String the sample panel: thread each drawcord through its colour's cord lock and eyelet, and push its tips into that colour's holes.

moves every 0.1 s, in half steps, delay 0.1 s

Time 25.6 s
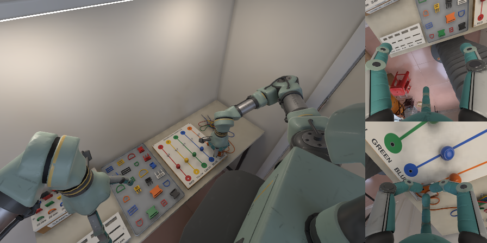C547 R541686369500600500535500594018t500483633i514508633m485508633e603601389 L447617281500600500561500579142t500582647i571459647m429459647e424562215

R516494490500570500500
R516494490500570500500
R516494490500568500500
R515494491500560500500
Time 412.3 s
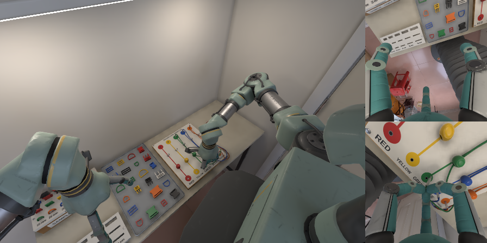C547 R526682351504600500542498591001t500489632i509505633m496502633e575600392 L447617281500600500561500579142t500582647i571459647m429459647e424562215

R505498489
R504498491
hold
R503498497
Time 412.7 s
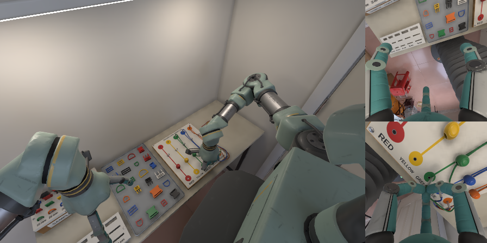C547 R527682349504600500542498591001t500489632i509505633m496502633e575601392 L447617281500600500561500579142t500582647i571459647m429459647e424562215

hold
hold
hold
hold
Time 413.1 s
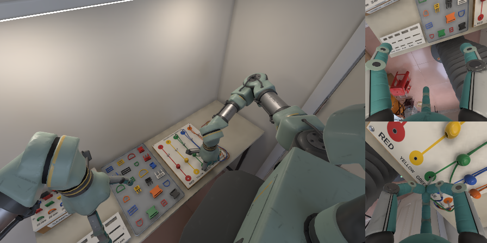C547 R527682349504600500542498591001t500489632i509505633m496502633e575601392 L447617281500600500561500579142t500582647i571459647m429459647e424562215

hold
R500498496
R499498493
R501498492
R503498493
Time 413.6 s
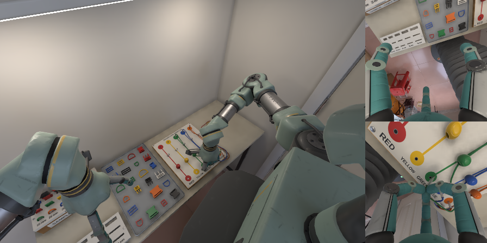C547 R527682348504600500542498591001t500489632i509505633m496502633e574601392 L447617281500600500561500579142t500582647i571459647m429459647e424562215

R504498491
hold
R502498495
hold
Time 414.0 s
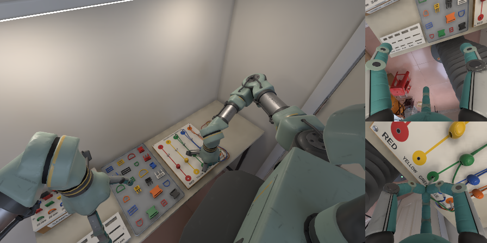C547 R527682347504600500542498591001t500489632i509505633m496502633e574601392 L447617281500600500561500579142t500582647i571459647m429459647e424562215

hold
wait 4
R502496496
hold
hold
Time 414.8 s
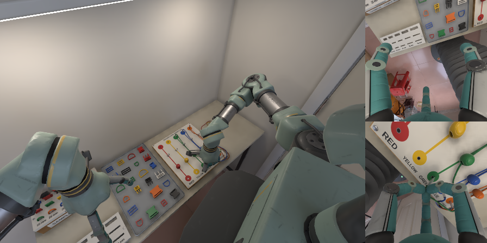C547 R527682347504600500542498591001t500489632i509505633m496502633e574601392 L447617281500600500561500579142t500582647i571459647m429459647e424562215

R499496497
hold
R500496496
hold
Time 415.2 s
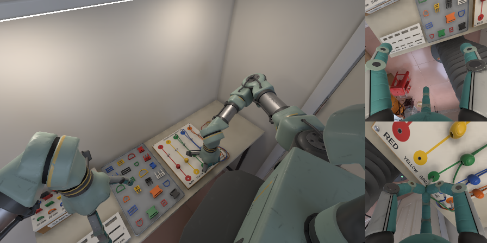C547 R527682347504600500542498591001t500489632i509505633m496502633e573601392 L447617281500600500561500579142t500582647i571459647m429459647e424562215

hold
hold
hold
hold
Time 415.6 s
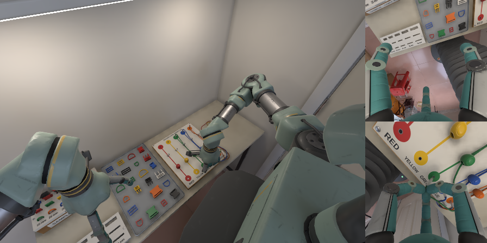C547 R527682346504600500542498591001t500489632i509505633m496502633e573601392 L447617281500600500561500579142t500582647i571459647m429459647e424562215

hold
hold
R497486503501502503500
R490476508501504503500
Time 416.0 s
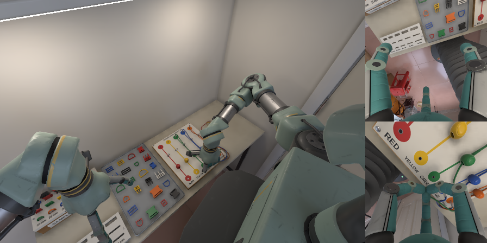C547 R527682346504600500542498591001t500489632i509505633m496502633e573601392 L447617281500600500561500579142t500582647i571459647m429459647e424562215

R478474519501508503500
R468484527501512503500
R461494533500516504500
R462498531500516504500
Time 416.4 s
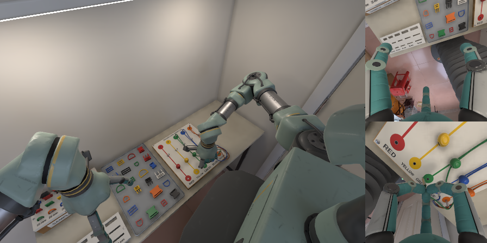C547 R523679350502600500547499588001t500489632i509505633m496502633e574599393 L447617281500600500561500579142t500582647i571459647m429459647e424562215

R475506522
R487514509
R503514499499502502500
R514510493
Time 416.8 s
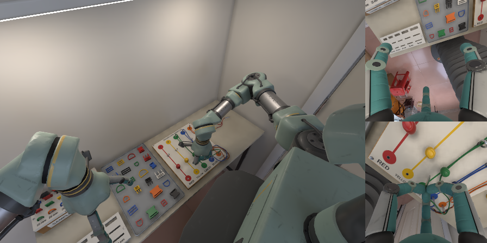C547 R518680354500600500552500585001t500489632i509505633m496502633e573600392 L447617281500600500561500579142t500582647i571459647m429459647e424562215

R521506492
R524506491
R524508491
R524512491
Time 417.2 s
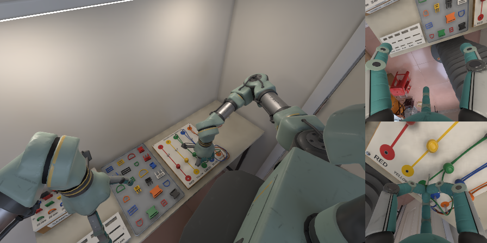C547 R521682353500600500553500585001t500489632i509505633m496502633e575601392 L447617281500600500561500579142t500582647i571459647m429459647e424562215

R521516492
R521518492
R517522492
R513524495
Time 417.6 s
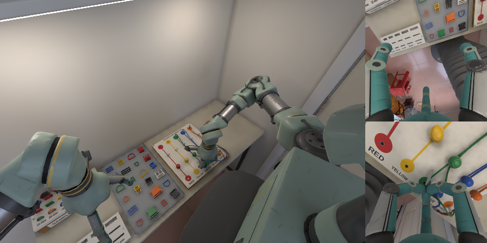C547 R525685352500600500553500585001t500489632i509505633m496502633e578603392 L447617281500600500561500579142t500582647i571459647m429459647e424562215

R508524497
R506524496
R503516497
hold
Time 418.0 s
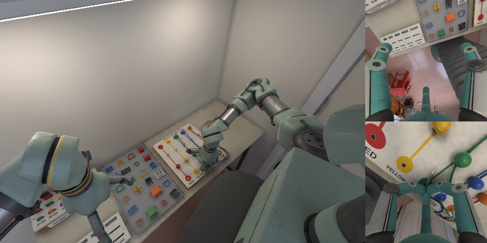C547 R527690351500600500553500585001t500489632i509505633m496502633e579606392 L447617281500600500561500579142t500582647i571459647m429459647e424562215

hold
hold
Ri496498497
Rt500500499i499500498m499500498
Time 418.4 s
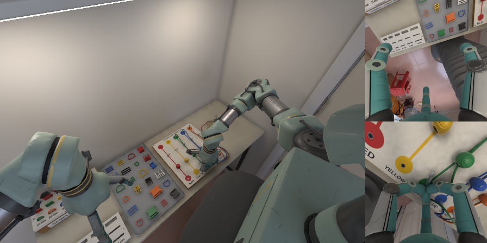C547 R527691351500600500553500585001t500489632i509505633m496502633e579607391 L447617281500600500561500579142t500582647i571459647m429459647e424562215

Rt500497500i503502500m493504500
Rt500495500i505503500m490505500
Rt500495501m491505501
hold
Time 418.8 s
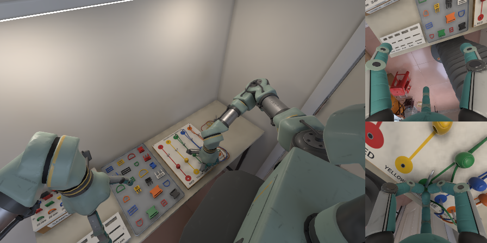C547 R527691351500600500553500585010t500486632i512507632m490506632e579607391 L447617281500600500561500579142t500582647i571459647m429459647e424562215

Rt500499500
Rm499501500
R503490499
R504474500500498500500
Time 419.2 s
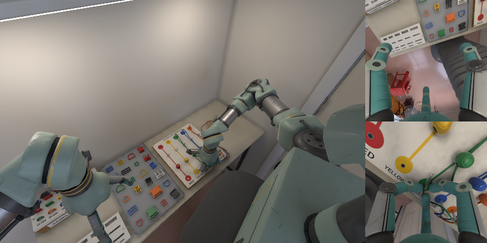C547 R527691351500600500553500585016t500484632i514508633m486508632e579607391 L447617281500600500561500579142t500582647i571459647m429459647e424562215

R511462500500492500500
R523466504500482500500
R528478506500476500500
R522490505
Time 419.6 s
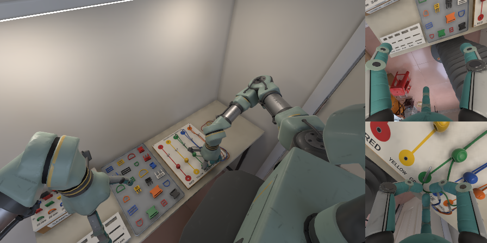C547 R529686352500600500547500588016t500484632i514508633m486508633e581603392 L447617281500600500561500579142t500582647i571459647m429459647e424562215

R510496502
hold
hold
hold
hold
